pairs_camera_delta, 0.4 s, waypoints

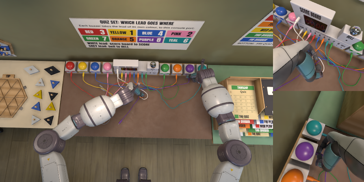R 390 -100 1243, -55 -6 83, 81 21 55, 0, tips 22 44 133, 27 69 137, 9 55 79. L 32 4 1166, 66 24 71, 52 54 -66, 10, tips 24 -36 133, 26 -80 135, 9 -55 93. Base. Camera 1236, 1 -22 -98

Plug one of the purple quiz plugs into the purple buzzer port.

R: position x=-2 y=-4 z=+2 rotation rx=+0.1 ry=+0.0 rz=+0.0 thumb thumb_x=+5 thumb_y=+21 thumb_z=-12 index index_x=+4 index_y=-20 index_z=-14 middle middle_x=+0 middle_y=+0 middle_z=+0 | L: position x=+0 y=-1 z=+1 rotation rx=-0.1 ry=+0.0 rz=+0.0 grip=+1 thumb thumb_x=+0 thumb_y=+1 thumb_z=+0 index index_x=+0 index_y=+0 index_z=+1 middle middle_x=+0 middle_y=+0 middle_z=+0 | base forward=+0 left=+0 turn_left=+0.0
